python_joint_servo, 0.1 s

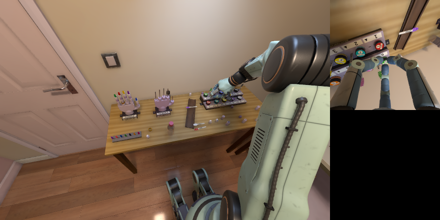R joints 40 23 92 41 53 -103, 503 -271 798, 37 21 -91, 68 60 42, 11, tips 0 -13 146, 12 7 146, -11 7 147. Torso joints 63. Base. Camera 83 187 1301, 61 -19 -77, -30 -95 0
arm.servo_j([0.690, 0.398, 1.603, 0.723, 0.920, -1.803])
arm.gripper.move(0.011)
arm.move_thumb(0.000, -0.013, 0.146)
arm.move_index(0.012, 0.007, 0.146)
arm.move_middle(-0.011, 0.007, 0.147)
torso.move(0.063)
base.move(0.000, 0.000, 0.000)

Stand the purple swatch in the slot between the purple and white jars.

arm.servo_j([0.508, 0.402, 1.507, 0.355, 0.962, -1.631])
arm.move_thumb(0.000, -0.014, 0.147)
